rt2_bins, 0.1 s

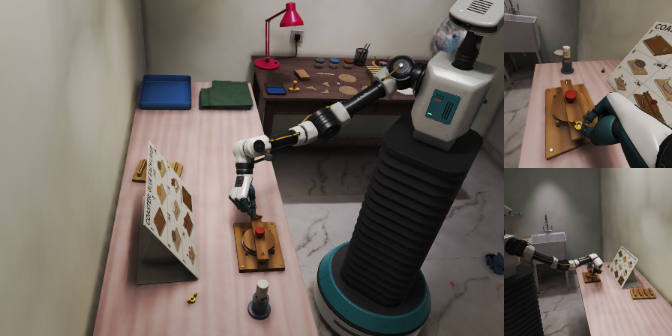R 603 -386 79, -6 47 -88, 99 11 -1, 0, tips 15 42 124, 16 54 125, 6 45 63, -10 43 56, -22 42 50. Base. Camera 1497 177 1079, -67 -43 -61, -60 80 8

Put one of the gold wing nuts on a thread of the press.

0 128 128 128 128 128 128 255 128 128 128 128 128 128 128 128 128 128 128 128 128 128 128 128 128 128
